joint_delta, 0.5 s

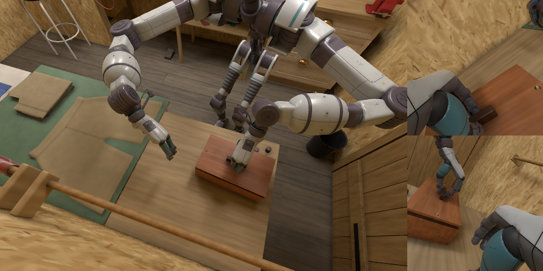R joints 105 34 -74 90 104 -53 -35, 784 42 959, 4 24 -97, 17 96 24, 52, tips 21 22 153, 30 94 155, 6 94 154. L joints 110 73 -85 130 49 -76 75, 643 310 929, 0 -1 -100, -98 -22 0, 10, tips 21 -43 153, 29 -73 154, 6 -74 154. Torso joints 396. Camera 974 356 1690, -40 -27 -88, -59 81 2

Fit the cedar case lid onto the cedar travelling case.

R500500500500500500500499t500500500 L492500498499491505503490t504467486i500522490m501511495
